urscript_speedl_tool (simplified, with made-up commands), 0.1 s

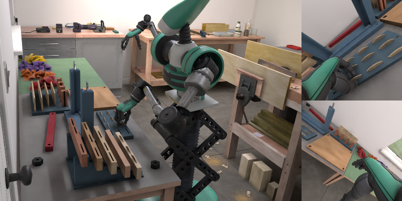R -100 436 2076, 0 100 0, -93 0 -36, 96, tips 15 -12 123, 21 106 124, 4 106 125, -13 107 122, -28 104 102. L -102 701 1473, 0 100 0, 92 0 38, 13, tips 15 -33 125, 23 -61 125, 6 -60 125, -10 -40 66, -21 -39 60. Base. Camera 737, 2 36 93, 100 -6 0

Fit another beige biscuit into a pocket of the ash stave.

right: speedl(in_tool([0.000, 0.000, 0.000, 0.00, 0.00, 0.00]), a=5)
right: rq_move(0)
right: set_thumb([0.000, 0.000, 0.000])
right: set_index([0.000, 0.000, 0.000])
right: set_middle([0.000, 0.000, 0.000])
right: set_ring([0.000, 0.000, 0.000])
right: set_little([0.000, 0.000, 0.000])
left: speedl(in_tool([0.000, 0.000, 0.000, 0.00, 0.00, 0.00]), a=5)
left: rq_move(239)
left: set_thumb([-0.001, -0.030, 0.000])
left: set_index([0.000, 0.020, 0.000])
left: set_middle([0.000, 0.025, 0.000])
left: set_ring([0.000, 0.000, 0.000])
left: set_little([0.000, 0.000, 0.000])
set_base([0.000, 0.000, 0.00])
